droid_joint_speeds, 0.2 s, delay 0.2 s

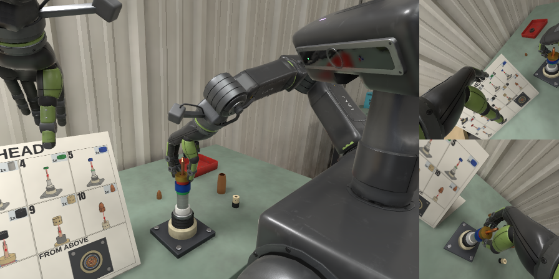R joints 132 20 -100 115 -89 80 -86, 398 1 172, 1 0 -100, 100 2 1, 25, tips 12 25 124, 25 65 126, 5 64 125, -10 43 56, -22 42 51. L joints -22 124 64 101 116 -80 24, 411 245 318, 2 0 -100, -94 34 -1, 96, tips 15 12 123, 21 -106 124, 4 -106 125, -13 -107 122, -28 -104 102. Torso joints 226. Base. Camera -25 336 429, 68 -67 -30, -70 -72 3

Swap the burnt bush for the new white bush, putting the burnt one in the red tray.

[0.00, 0.00, 0.01, -0.01, 0.01, 0.01, -0.01, 0.72, -0.041, -0.086, 0.016, 0.008, 0.056, 0.010, 0.001, 0.046, 0.011, 0.000, 0.000, 0.000, 0.000, 0.000, 0.000, 0.00, 0.00, 0.00, 0.00, 0.00, 0.00, 0.00, 0.00, 0.000, 0.000, 0.000, 0.000, 0.000, 0.000, 0.000, 0.000, 0.000, 0.000, 0.000, 0.000, 0.000, 0.000, 0.000, 0.000, 0.000, 0.000, 0.00]
